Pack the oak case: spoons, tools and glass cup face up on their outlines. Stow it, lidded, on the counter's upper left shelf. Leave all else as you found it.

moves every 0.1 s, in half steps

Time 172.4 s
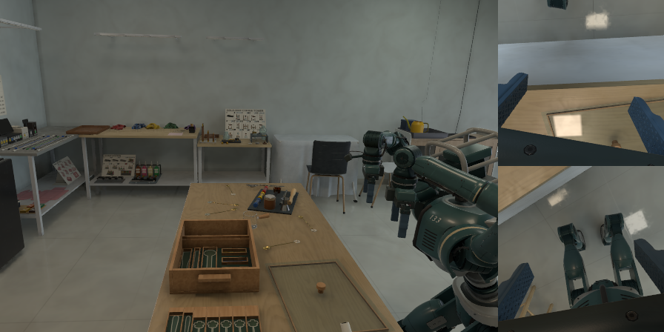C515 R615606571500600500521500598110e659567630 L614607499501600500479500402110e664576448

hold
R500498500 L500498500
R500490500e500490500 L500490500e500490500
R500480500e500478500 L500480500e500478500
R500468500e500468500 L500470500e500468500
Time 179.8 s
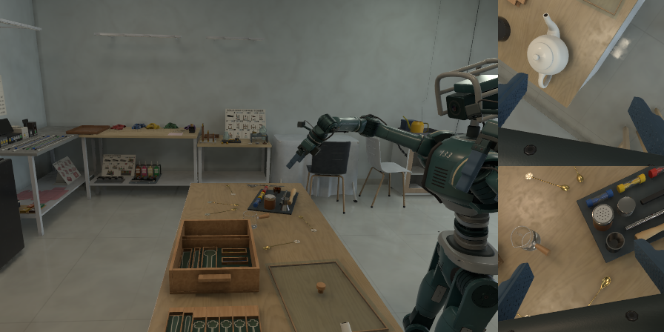C515 R549586612448581527546500589110e634551646 L611553406470595499585528546110e684542431

L557596361528392491500e507556481
L559602379526398488500e501554483
L560604398522406486500e497550485
L556602415519412482500e493546490
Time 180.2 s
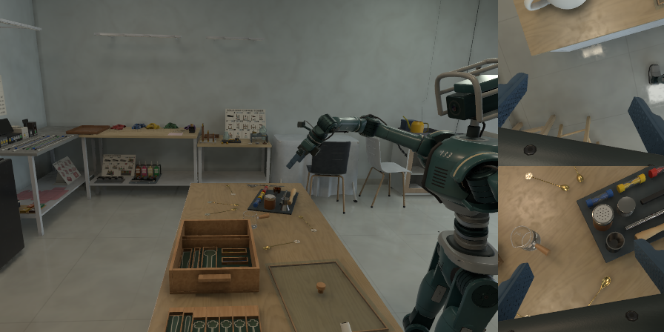C515 R549586612448581527546500589110e634551646 L623574382480598498534509594110e685554427

L553594431514422481500e488538489
L548584446511430481500e487534492
L541570461508440483500e488528493
L535558470506450484500e489524498
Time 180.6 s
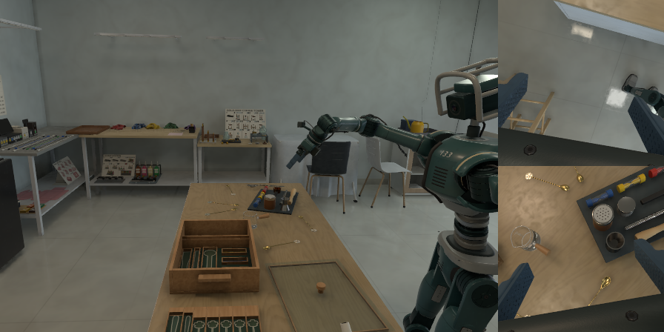C515 R549586612448581527546500589110e634551647 L633590372493600499487500599110e683561426

L528546477504462488500e488518496
L521534484502472489500e489514498
L513520491500484493500
L505508497501492497500
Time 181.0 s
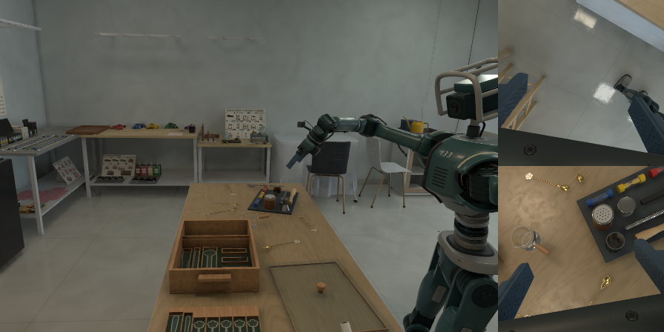C515 R549586612448581527546500589110e634551647 L637596369500600500470500595110e681564425

L502500499500498500500
hold
hold
R503500501 L499500503500500500472
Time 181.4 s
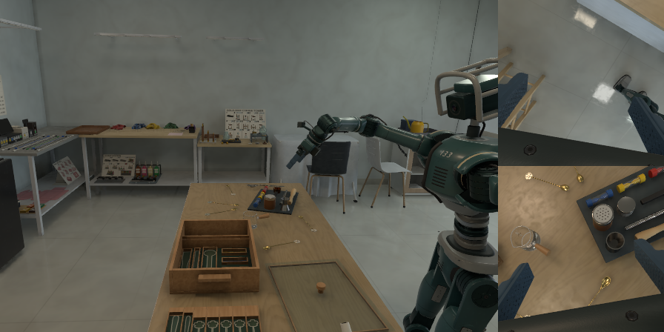C515 R549586612448581527546500589110e634551647 L637596369500600500469500595109e681564425

R512502507499500498500 L494502513
R523504516496498498500 L484502527500498500500e521490503
R545508532494498494500 L471502550498494501500e534478504
R567512547493498493500 L460502574498492501500e542470508
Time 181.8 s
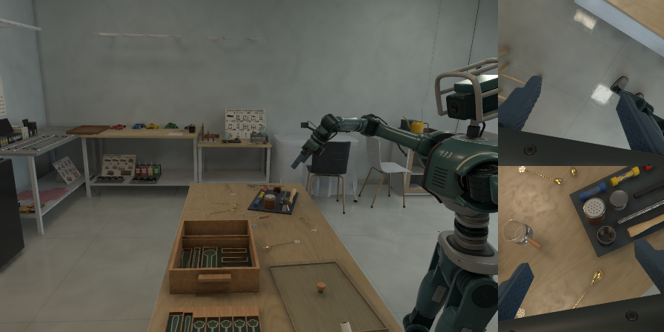C515 R556587617450583524545501589110e637551652 L632597376500600499466501594082e685562426

R583514560489498491500 L452504594499492503500
R591518564488498489500 L446506603501492504500
R594520565489496488500 L443508605501490504500
R595520564489496488500 L443508605499490503500
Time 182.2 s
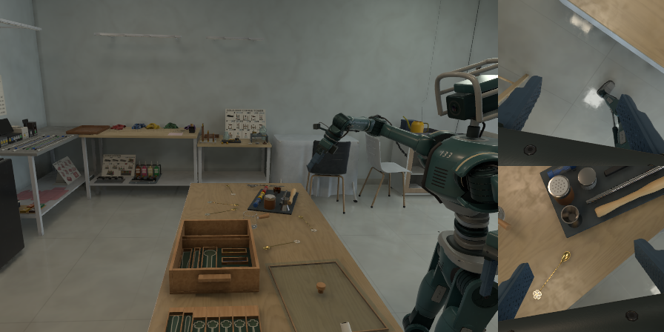C515 R575591630455588516542505590110e651554671 L621599398498600498460501592082e690560427

R595518564489498488500 L444508604499490503500
R595518564489498488500 L443508605499490503500
R594518565489496488500 L442508604499490503500e465510494
R594518565488496486500 L442508604499490503500e460516493
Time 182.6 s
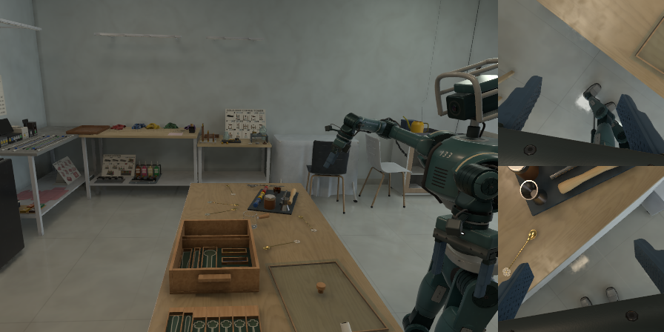C515 R594595644462592508541509591110e670559684 L609600420496600497454501589082e686561426

R594518565488496486500 L443506603501490504500e451516494
R595518564489498488500 L444508604501490504500e440516497
R595518564489498488500 L446508603501490502500
R593516563489498488500 L444508604499490503500
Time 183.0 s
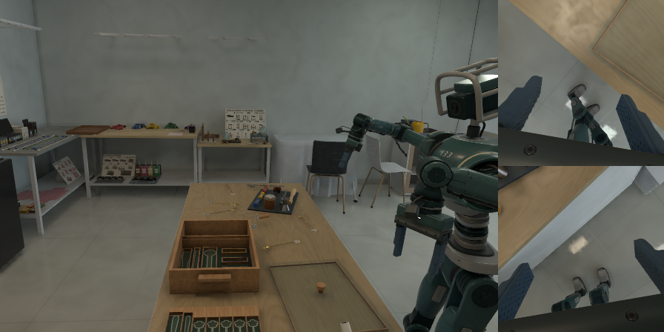C515 R614598657470595500540513591110e692564691 L598602441494600496448500585082e674564425

R586516561489496488500 L443508603499490503500
R576514553492496488500 L443508603499490503500
R554510538494498492500 L443508603499490503500
R533506524 L444510604499490503500
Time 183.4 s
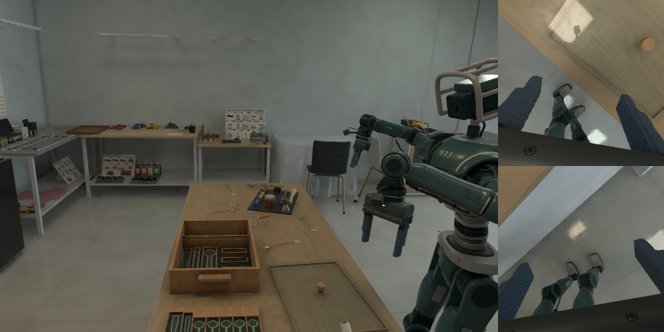C515 R628601667476597494539515591110e710569692 L586604463493600494442500581082e654570429

R515502512 L444510604498492501500
R505500504 L443508605498492501500e399524550
L442508604499490503500
R500500500499500498500 L443506603499490503500
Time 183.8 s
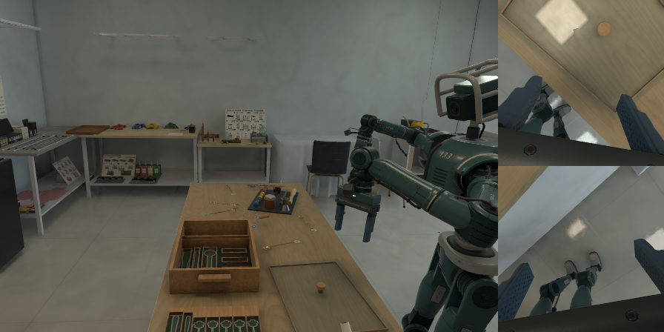C515 R630601668476597494539515591110e712570692 L574605485492599493436500577082e633576439

L446508603499490503500e418490569
Re499494498 L446508603498490501500e428472569
L449506596499492503500e436468569
Re501502502 L455508585499492503500e448476566
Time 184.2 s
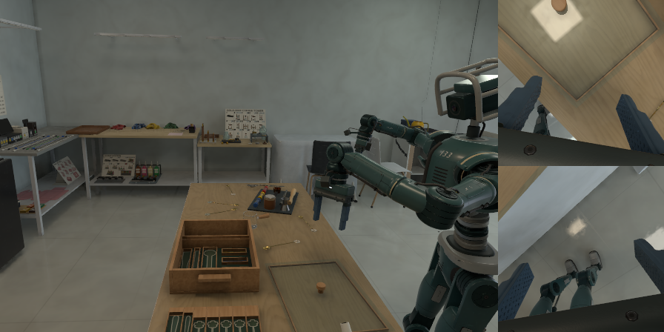C515 R630601668477597494539515591110e712569692 L563607506491599491431501573082e617572454

L467506563499494503500e464486550
L478504539e479492533
L489502517e489496517
Le496502505
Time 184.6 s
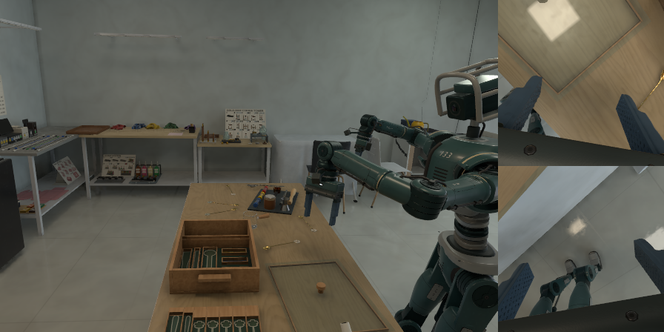C515 R630601668477597494539515591110e712570692 L559608513491599490430500571082e611570462

hold
L500500500500500500500
L500500500
B501500499
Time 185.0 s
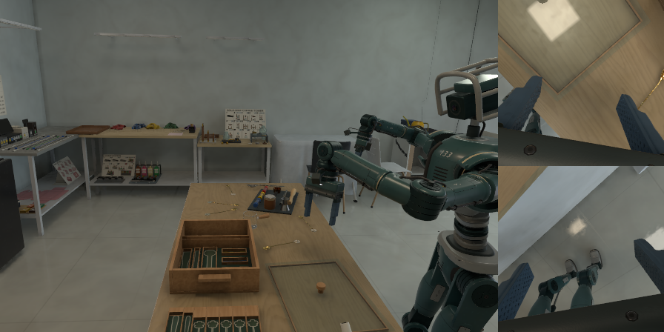C515 R630601668477597494539515591110e712569692 L559608513491599490430500571082e611570462

B506497492
B515491479
B527484463
B537478450
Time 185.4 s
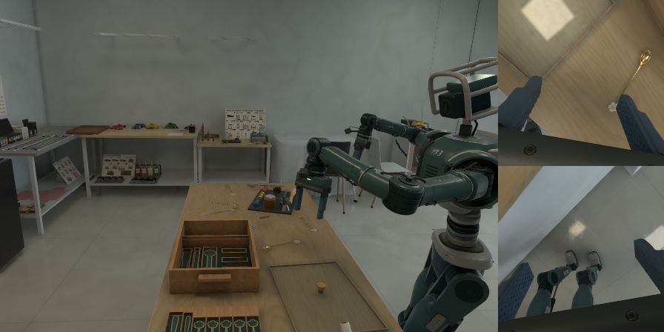C515 R632601679476597496546515588110e715569695 L550607530490599491435500576082e601570472

B545473438
B549470431
B552468426
B553468426
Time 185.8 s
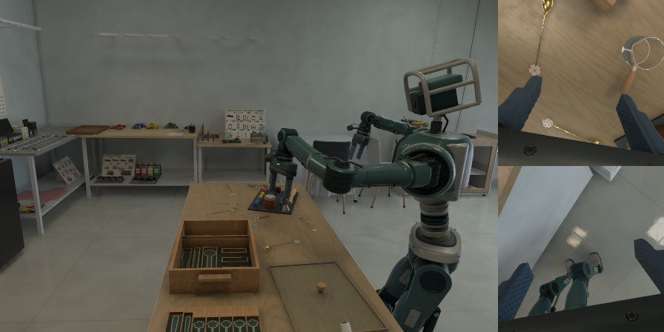C515 R641601708476597500562515577110e725569707 L530608579488599493452500588082e570570510

B551469429
B547471434
B539475444
B531481457
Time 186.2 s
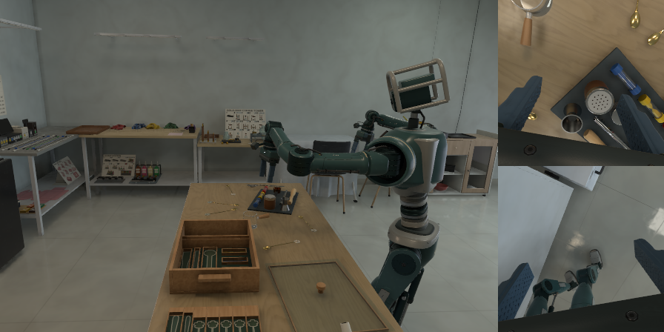C515 R654601733476597504575516564110e737569716 L522608626487599495469501595082e548570553

B521488471
B510495486
hold
hold
